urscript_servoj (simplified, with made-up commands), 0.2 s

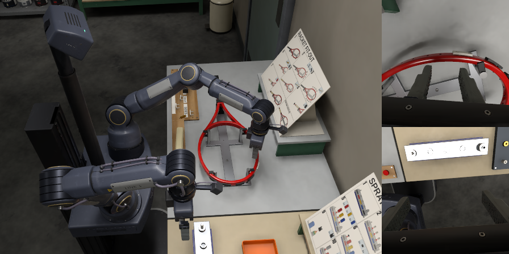R joints -46 -14 -43 88 -31 103 -3, 307 -388 345, 0 0 -100, 0 -100 0, 110. L joints -7 64 37 51 -50 86 17, 605 16 122, 0 0 -100, -38 -93 0, 41. Torso joints 522. Base. Camera 322 -901 1231, 2 70 -72, 100 -6 -3
right: servoj([-0.7975, -0.2526, -0.7488, 1.5318, -0.5333, 1.7909, -0.0529])
right: rq_move(0)
left: servoj([-0.1285, 1.1182, 0.6464, 0.8848, -0.8787, 1.4991, 0.2997])
left: rq_move(160)
set_torso([0.522])
set_base([0.000, 0.000, 0.0000])

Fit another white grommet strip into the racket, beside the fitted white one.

right: servoj([-0.7977, -0.2520, -0.7487, 1.5289, -0.5335, 1.7928, -0.0540])
left: servoj([0.0271, 0.9633, 0.6804, 1.1228, -0.8646, 1.4461, 0.3329])
left: rq_move(157)
